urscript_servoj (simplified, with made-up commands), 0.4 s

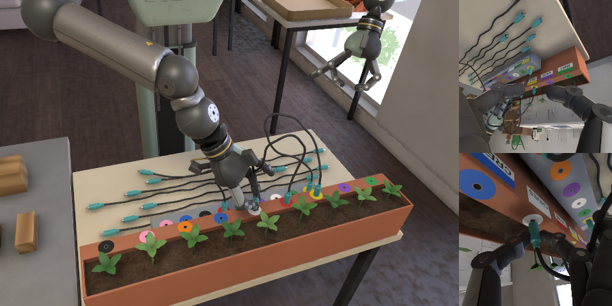R joints 87 20 -98 66 -49 10 -4, 704 -1 143, 23 48 -85, -82 56 10, 6, tips 0 -14 144, 23 78 145, 0 11 146, -23 78 145. L joints 120 84 -115 118 -64 11 -8, 502 354 244, 34 -35 -87, 71 71 -1, 24, tips 0 22 129, 23 -102 130, 0 -20 131, -23 -100 131. Torso joints 743. Base. Camera 1162 -278 711, -70 32 -64, 36 93 7
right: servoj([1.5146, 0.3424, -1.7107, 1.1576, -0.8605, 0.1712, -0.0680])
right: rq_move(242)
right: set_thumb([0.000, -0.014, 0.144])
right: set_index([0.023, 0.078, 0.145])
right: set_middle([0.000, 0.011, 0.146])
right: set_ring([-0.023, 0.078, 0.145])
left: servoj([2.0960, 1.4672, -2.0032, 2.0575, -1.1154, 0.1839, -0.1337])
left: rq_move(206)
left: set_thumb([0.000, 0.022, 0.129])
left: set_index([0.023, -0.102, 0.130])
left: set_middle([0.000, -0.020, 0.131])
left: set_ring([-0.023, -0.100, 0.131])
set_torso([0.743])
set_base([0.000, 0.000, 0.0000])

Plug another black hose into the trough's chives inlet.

right: servoj([1.4996, 0.3299, -1.7184, 1.1328, -0.8509, 0.1745, -0.0798])
right: rq_move(255)
right: set_thumb([0.000, 0.014, 0.129])
right: set_index([0.023, 0.077, 0.145])
right: set_middle([0.000, -0.032, 0.115])
left: servoj([2.0952, 1.4639, -2.0036, 2.0538, -1.1145, 0.1852, -0.1338])
left: set_thumb([0.000, 0.022, 0.128])
left: set_index([0.023, -0.103, 0.129])
left: set_ring([-0.023, -0.103, 0.129])
set_base([0.000, 0.000, -0.0002])
